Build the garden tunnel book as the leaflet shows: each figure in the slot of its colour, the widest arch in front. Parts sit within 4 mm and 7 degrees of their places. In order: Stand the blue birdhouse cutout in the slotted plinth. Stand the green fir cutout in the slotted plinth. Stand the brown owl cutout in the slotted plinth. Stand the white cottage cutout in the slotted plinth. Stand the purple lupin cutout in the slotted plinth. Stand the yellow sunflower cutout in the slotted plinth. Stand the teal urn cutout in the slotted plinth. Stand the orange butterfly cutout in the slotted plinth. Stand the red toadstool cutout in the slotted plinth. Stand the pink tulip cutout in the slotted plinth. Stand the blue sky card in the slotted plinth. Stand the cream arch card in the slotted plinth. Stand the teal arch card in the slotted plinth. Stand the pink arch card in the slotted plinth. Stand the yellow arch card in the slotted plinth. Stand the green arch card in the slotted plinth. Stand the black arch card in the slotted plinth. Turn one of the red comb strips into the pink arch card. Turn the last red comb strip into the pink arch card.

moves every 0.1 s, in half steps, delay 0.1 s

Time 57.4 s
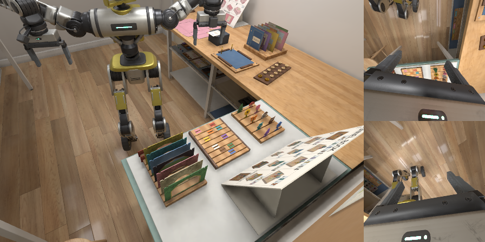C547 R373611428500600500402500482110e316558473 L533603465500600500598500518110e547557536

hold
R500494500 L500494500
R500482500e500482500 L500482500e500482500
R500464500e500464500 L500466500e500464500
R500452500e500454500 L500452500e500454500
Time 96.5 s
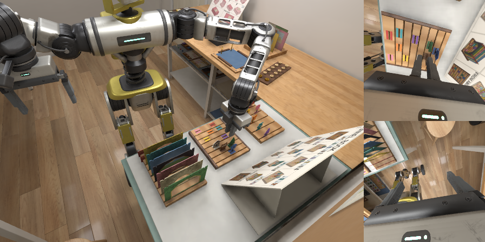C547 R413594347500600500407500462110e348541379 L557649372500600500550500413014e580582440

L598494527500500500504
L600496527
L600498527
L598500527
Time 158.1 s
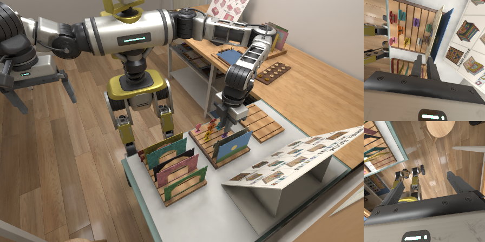C547 R413594347500600500407500462110e348540379 L539633362500600500549500413014e576580424

L399500475e462500432
L399500477
L399500477
L399500477
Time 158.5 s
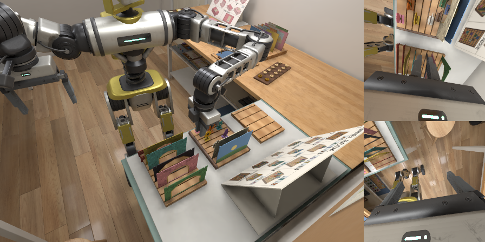C547 R413594347500600500407500462110e348541379 L517633357500600500549500413014e567580409

L405508479
L417516481
L448524488
L477526495
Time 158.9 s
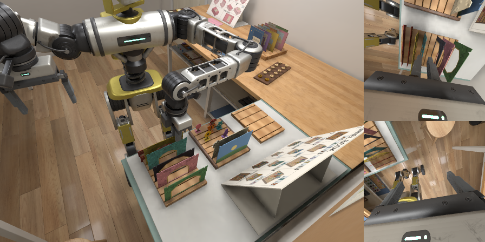C547 R413594347500600500407500462110e348541379 L497635352500600500549500413014e555581396

L496520498
hold
L500502500
hold
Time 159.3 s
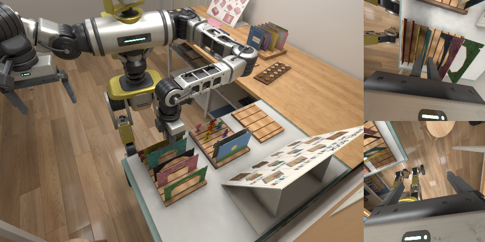C547 R413594347500600500407500462110e348541379 L494639352500600500549500413014e553584394

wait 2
L500508500e500498500
L500518500e500502500
L500532500
L500542502
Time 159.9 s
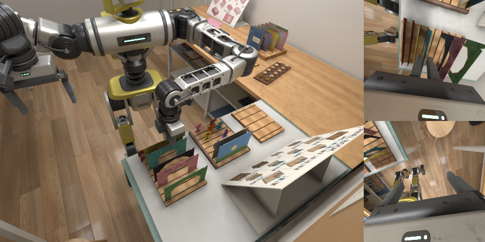C547 R413594347500600500407500462110e348541379 L494640352500600500549500413014e553584394

L500534502
L500522500
L500512500
hold
